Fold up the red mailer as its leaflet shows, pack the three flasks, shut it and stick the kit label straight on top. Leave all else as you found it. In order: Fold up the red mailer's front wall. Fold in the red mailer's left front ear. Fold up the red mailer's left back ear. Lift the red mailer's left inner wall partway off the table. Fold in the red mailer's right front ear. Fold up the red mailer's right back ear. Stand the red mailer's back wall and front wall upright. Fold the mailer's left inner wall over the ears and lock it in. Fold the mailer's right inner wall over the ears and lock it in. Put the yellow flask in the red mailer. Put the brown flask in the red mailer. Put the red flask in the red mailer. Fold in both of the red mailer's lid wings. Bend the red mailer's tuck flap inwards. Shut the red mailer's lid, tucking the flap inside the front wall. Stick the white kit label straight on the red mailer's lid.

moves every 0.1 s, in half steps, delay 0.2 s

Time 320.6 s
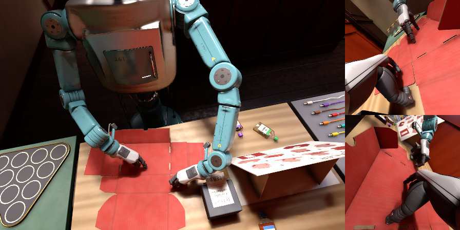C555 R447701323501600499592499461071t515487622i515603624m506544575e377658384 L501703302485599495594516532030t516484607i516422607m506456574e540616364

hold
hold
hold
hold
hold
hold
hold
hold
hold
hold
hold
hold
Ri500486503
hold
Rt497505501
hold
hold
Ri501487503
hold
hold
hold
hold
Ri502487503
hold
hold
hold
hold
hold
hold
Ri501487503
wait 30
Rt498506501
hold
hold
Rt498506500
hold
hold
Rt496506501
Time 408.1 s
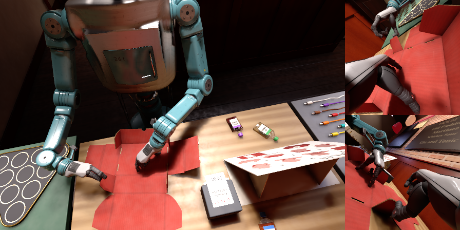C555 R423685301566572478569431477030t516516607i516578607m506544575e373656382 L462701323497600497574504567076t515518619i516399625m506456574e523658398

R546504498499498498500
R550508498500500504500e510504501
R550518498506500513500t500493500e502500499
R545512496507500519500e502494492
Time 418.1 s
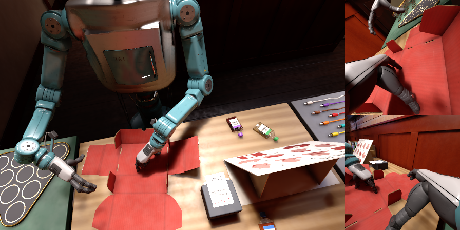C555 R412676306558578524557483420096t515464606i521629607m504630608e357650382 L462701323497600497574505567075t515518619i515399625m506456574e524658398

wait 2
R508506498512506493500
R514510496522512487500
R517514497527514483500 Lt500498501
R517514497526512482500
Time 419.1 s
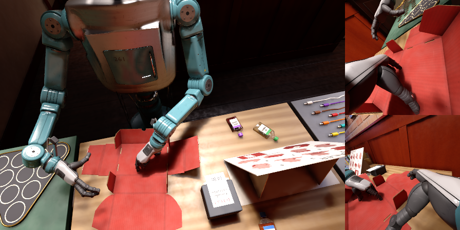C555 R418678306576556534542499409096t515464606i521629607m504630608e362652381 L462701323497600497574505567075t515518619i515399625m506456574e524658398

R516514500526514484500
R518514499526514484500
R518514499526514482500
R519514500526514482500 Li502511503
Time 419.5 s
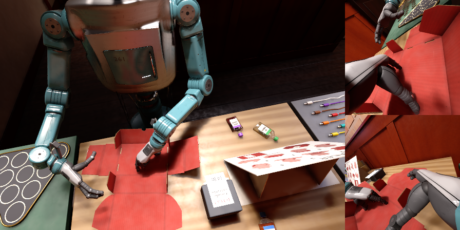C555 R421680306584541535534511407096t515464606i521629607m504630608e365654382 L462701323497600497574505567075t514518619i515399625m506456574e524658398

R517518501526512484500
R517526501522510487500
R516554504514508492500 Li502511502
R516576511505504497500
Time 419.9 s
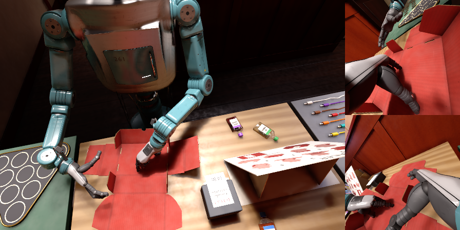C555 R426683307591524534528524407096t515464606i521629607m504630608e369656384 L462701323497600497574505567075t515518619i516399625m506456574e524658398

R512554523502500499500 Li501510502
R507514531501500497500
R503486528497502495500
R503478524494500494500 Li501511502
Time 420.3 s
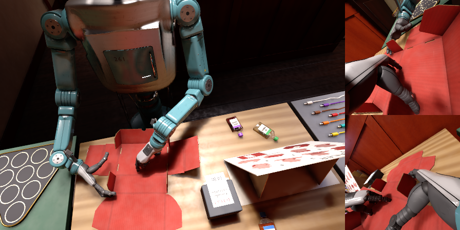C555 R428692312592520532527525407096t515464606i522631606m504631608e372658387 L462701323497600497574505567075t515518619i516399625m506456574e524658398

R503474528490498495500
R504472537484496493500
R503476547479494492500i500497502m499497502
R504484556476494491500m499495502
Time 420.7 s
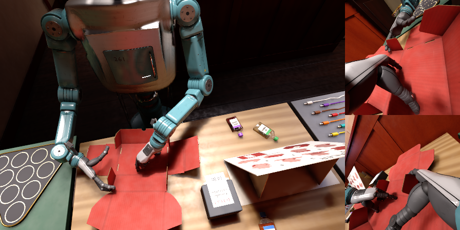C555 R429687317593519531528517405096t515464606i521631606m505634606e371661395 L462701323497600497574505567075t515518619i516399625m506456574e524658398

R505498567473494493500m499493504
R506508576471494494500m499492505
R507522577469496495500i500501500m497491505
R510532571468498501500m497491505 Lt501498501
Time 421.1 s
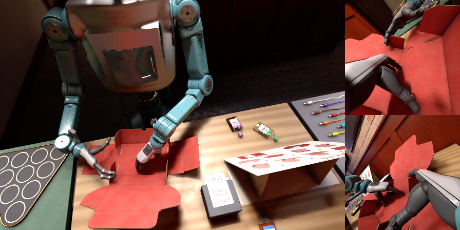C555 R429685332593522529532492406096t515464606i521629608m507634606e371664407 L462701323497600497574505567075t514518619i516399625m506456574e524658398

R510532548473504505500m496491505e502504550
R511528522477508509500e494500532
R510526508480510510500m496495503e500500523
R509522506482508509500m496497502e502500520
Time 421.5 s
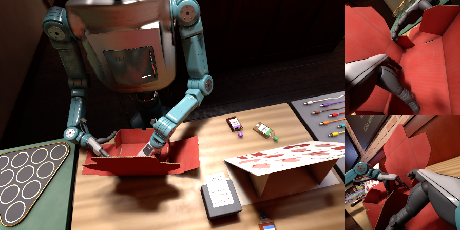C555 R431691340593531520529473408096t515464606i521630607m505628609e372665418 L462701323497600497574505567075t515518619i516399625m506456574e524659398

R505516504490506506500e500500512
R503510501m496498501
Rm496499501
hold
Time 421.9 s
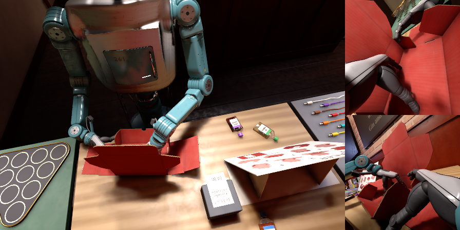C555 R432693340593536513526466409096t515464606i521630607m504628609e373665421 L462701323497600497574505567075t515518619i516399625m506456574e524658398

Rm497500501
hold
Rm497499500
hold
hold
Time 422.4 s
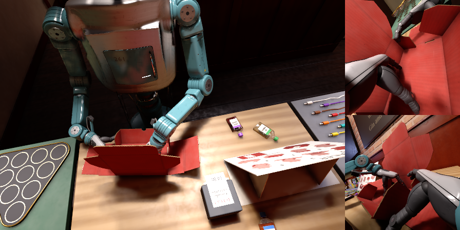C555 R432693340592536513526466410096t515464606i521630607m504630609e373665421 L462701323497600497574505567075t515518619i516399625m506456574e524658398

hold
hold
Rm497499501
hold
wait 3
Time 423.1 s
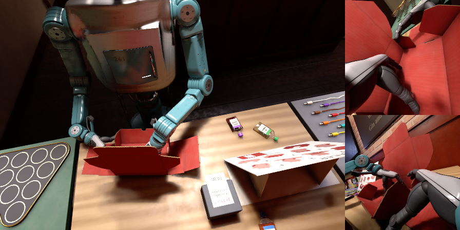C555 R432693340592536513526466410096t515464606i521630607m504630608e373665421 L462701323497600497574505567075t515518619i515399625m506456574e524658398

Rm497498501
hold
hold
Rm497497501 Li500511502
hold
hold
Rm498498501 Lt502498501
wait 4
Li501511503
hold
hold
hold
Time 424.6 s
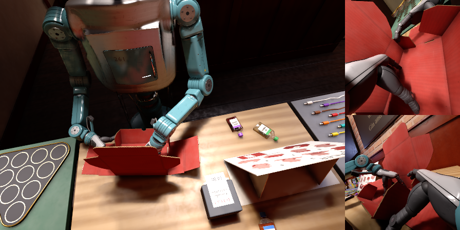C555 R432693340592536513526466409096t515464606i521630607m504630608e373665421 L462702324497600497574505567075t515518619i515399625m506456574e524658398

R506504499502506499500t500504505i500494505m499494505e499498510
R513506499500514500500t500510509i500488509m500489509e498498520
R512506500500512500500t500512509i500487510m500488510e499498517 Li502510502
R504504500502504499500t500508506i500487509m499488509 Li502509502
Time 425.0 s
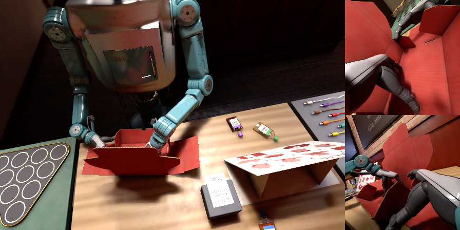C555 R433693340593535508521466409096t515467610i521625612m505627611e373665423 L462702323497600497574505567075t515518619i515399625m506456574e524658398

R505502497505500497500t500499499i500489507m498487509
R507502496508500498500t500495495i500494503m498488507
R504502495508500498500i500496503m498493504 Li501509502
R501502495508500498500t501500500i500499500m498498500
